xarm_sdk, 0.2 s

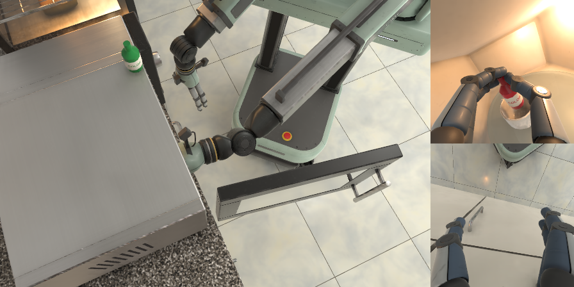R 390 -356 758, 0 0 -100, 48 88 0, 126, tips 0 -75 146, 12 74 147, -12 74 147. L 773 -297 1080, 63 -77 7, -65 -58 -49, 1, tips 0 12 145, 12 -1 144, -12 -11 147. Camera 916 -67 1845, -33 -12 -94, -36 93 1
right.set_servo_cartesian([390.3, -356.5, 758.2, -179.9, 0.1, 151.3])
right.set_gripper_position(850)
right.move_thumb(0.0, -74.9, 145.6)
right.move_index(11.5, 73.6, 146.7)
right.move_middle(-11.5, 73.6, 146.7)
left.set_servo_cartesian([773.1, -296.9, 1080.2, -81.9, -60.5, -147.7])
left.set_gripper_position(4)
left.move_thumb(0.0, 11.8, 144.8)
left.move_index(11.5, -0.6, 143.8)
left.move_middle(-11.5, -11.4, 147.3)

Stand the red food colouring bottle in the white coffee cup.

right.set_servo_cartesian([390.3, -356.4, 758.2, -179.9, 0.1, 151.3])
left.set_servo_cartesian([778.4, -302.8, 1061.5, -93.7, -60.7, -137.4])
left.set_gripper_position(0)
left.move_thumb(0.0, 3.2, 140.9)
left.move_index(11.5, -0.3, 143.7)
left.move_middle(-11.5, 1.8, 141.6)
